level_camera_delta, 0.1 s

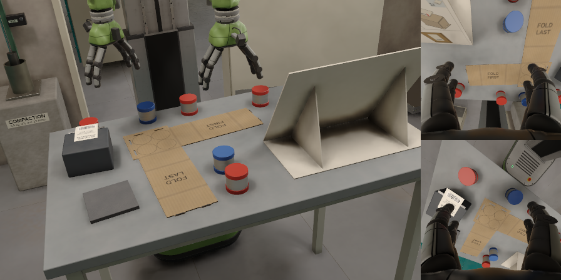R -310 439 1132, -1 100 0, 62 0 78, 126, tips 18 -74 147, 18 74 147, -18 74 147, -18 -74 147. L 20 433 1025, 0 100 0, -95 0 -32, 126, tips 18 74 147, 18 -74 147, -18 -74 147, -18 74 147. Base. Camera 635, -4 52 86, 100 8 0

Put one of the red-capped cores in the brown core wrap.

R542506493500482499500 L500500500500500500500 B500500500
